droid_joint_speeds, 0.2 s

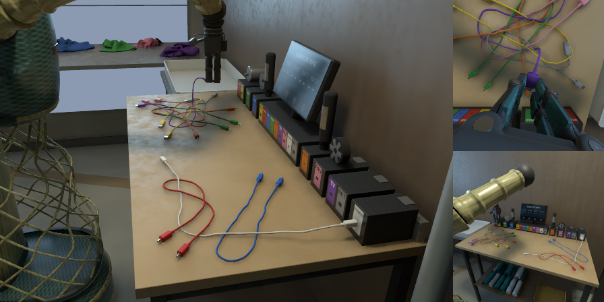R joints 114 20 60 100 -71 -67 -98, 720 35 133, 1 0 -100, 20 98 0, 19. Torso joints 660. Base. Camera 564 -1401 523, 13 89 -43, 99 -13 2

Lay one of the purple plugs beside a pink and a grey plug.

[-0.02, -0.05, 0.25, 0.23, -0.07, -0.14, -1.22, 1.00, 0.003, 0.000, 0.000, 0.00]
